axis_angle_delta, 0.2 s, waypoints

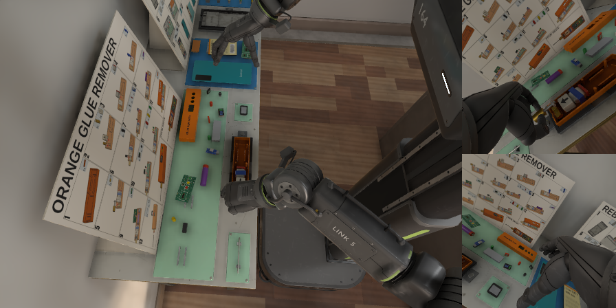R 376 -227 144, 0 21 -98, 100 0 0, 81, tips 13 -10 103, 18 89 104, 3 90 105, -11 90 102, -24 88 86. L 350 86 37, 0 -5 -100, -100 -1 0, 3, tips 15 -27 90, 15 -49 92, 6 -38 53, -9 -35 47, -18 -35 43. Base. Camera 369 298 687, 1 -45 -89, -100 -6 2

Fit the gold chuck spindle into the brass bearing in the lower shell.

right position: 0.0 0.0 0.0; rotation: 0.31 -0.17 0.94 0.6; thumb: 0.0 0.0 0.0; index: 0.0 0.0 0.0; middle: 0.0 0.0 0.0; ring: 0.0 0.0 0.0; little: 0.0 0.0 0.0
left position: 0.0 0.1 -0.6; rotation: 0.51 -0.68 -0.52 0.3; gripper: 0.0; thumb: 0.0 -0.7 -0.2; index: 0.1 0.7 -0.4; middle: 0.0 0.1 0.1; ring: 0.1 0.1 0.1; little: 0.0 0.0 0.0
base: 0.0 0.0 0.0
